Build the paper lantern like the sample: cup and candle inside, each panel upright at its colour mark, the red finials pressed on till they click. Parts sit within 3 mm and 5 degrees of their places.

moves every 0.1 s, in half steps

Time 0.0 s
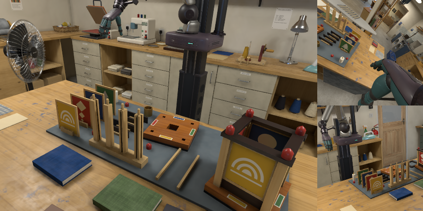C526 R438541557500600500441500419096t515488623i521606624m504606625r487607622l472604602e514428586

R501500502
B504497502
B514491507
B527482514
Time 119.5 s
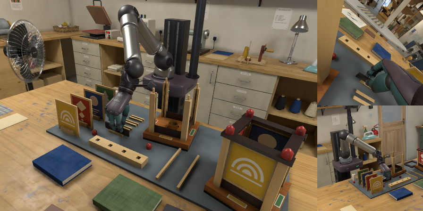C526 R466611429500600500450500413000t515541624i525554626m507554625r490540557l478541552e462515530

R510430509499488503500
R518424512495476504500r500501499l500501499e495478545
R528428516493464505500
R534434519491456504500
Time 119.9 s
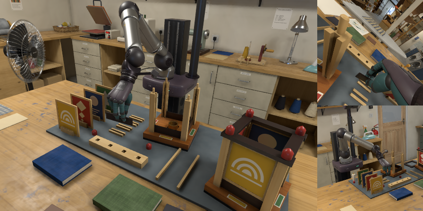C526 R469599430498600498460497408000t515540624i525553626m507554625r490542556l478542551e462511537

R537436522491450504500r499502499
R540438523488448503500
R540438523488448503500
R540440523487448501500e439530551
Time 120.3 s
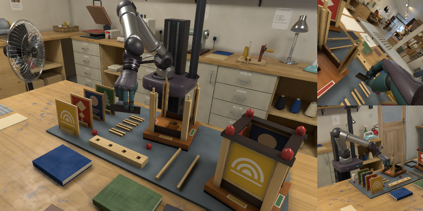C526 R475589433498600491488491401000t515540624i525553626m507554625r490543555l478542551e458510547

R540440523489448500500
R538440523488448498500
R537438522488448498500
R537438522488448498500
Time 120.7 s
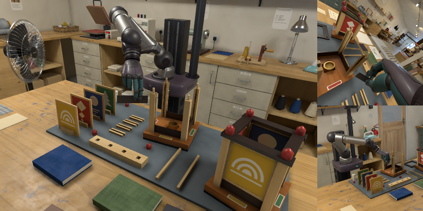C526 R482578436502599484521484403000t515540624i525553626m507554625r490543555l478542551e447518554

R537440522488446496500
R538446523488446496500
R538454523487446495500
R540458523489446494500e452592477
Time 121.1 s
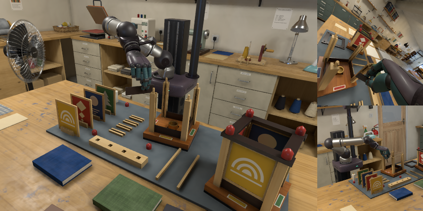C526 R489570440510597479548477415000t515540624i525553626m507554625r490543555l478542551e436530555

R541462522489444494500e460592465
R539462521491444493500e469586456
R539464521491446493500e480576452
R539464521492446490500
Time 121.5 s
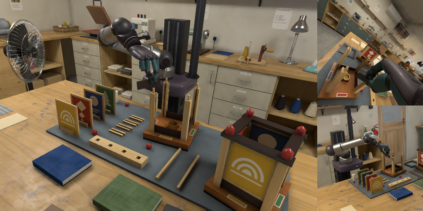C526 R495564442519596478568471433000t515540624i525553626m507554625r490543555l478542551e431544549

R539466521492446490500
R535472518492450490500
R532480515494456492500
R524488512495468493500
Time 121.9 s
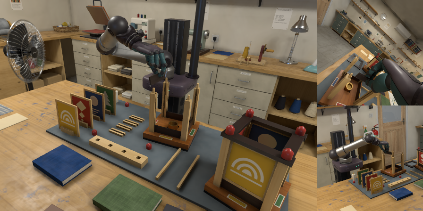C526 R501559445530593480583465456000t515540624i525553626m507554625r490543555l478542551e430553540

R516494508498478496500
R509496507499488498500
hold
hold
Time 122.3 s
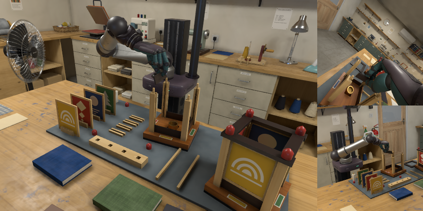C526 R503559446533593483586463465000t515540624i525553626m507554625r490543555l478542551e431555537

Rt509547467m497476484
hold
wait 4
R503500501
hold
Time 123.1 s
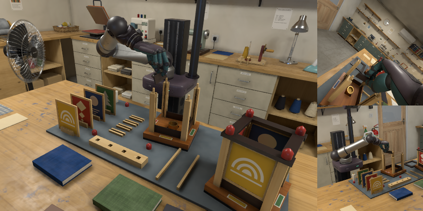C526 R504559446533593483586463465000t515540624i525553626m507554625r490543555l478542551e431555537

hold
hold
hold
R499498503500504496500
R499498503503506490500
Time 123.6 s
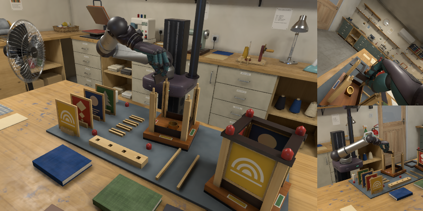C526 R504559446534592483585462464000t515540624i525553626m507554625r490543555l478542551e431556537

R499508503503506490500
R501520502
R500528500499502498500
R500526500
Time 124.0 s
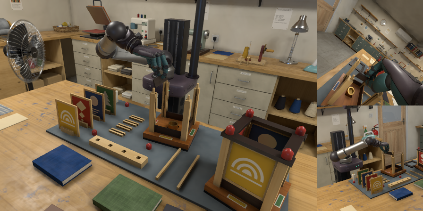C526 R504562446537591483583459462000t515540624i525553626m507554625r490543555l478542551e430558538

R498520501498498501500
R497514503496494502500
R495510504494490502500
R494506507494490502500e500520489
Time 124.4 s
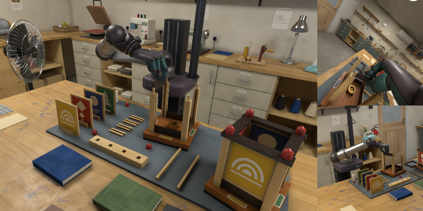C526 R503564446537591482585459466000t515540624i525553626m507554625r490543555l478542551e430560538

R497504508498492501500
R501502508
R502502506504502498500
R502502506506506498500
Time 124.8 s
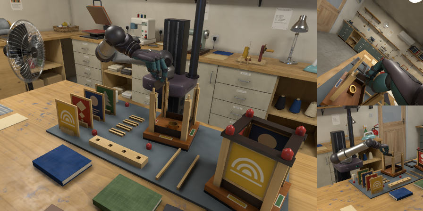C526 R503565447537591483585459468000t515540624i525553626m507554625r490543555l478542551e429562537

R499502503509510496500
R497502503510510498500
R502500499511508511500
R507498497514504524500
